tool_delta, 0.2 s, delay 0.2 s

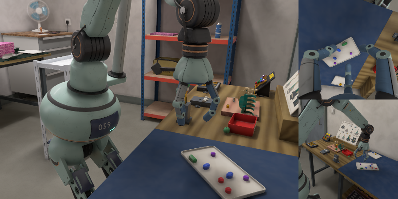R 110 246 614, 0 100 1, 63 -1 78, 65, tips 0 -41 147, 35 20 147, -35 20 147. Base. Camera 1172, 1 32 95, 100 -2 0

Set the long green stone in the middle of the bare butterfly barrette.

R492500515501501499463t500521500i483490500m517490500
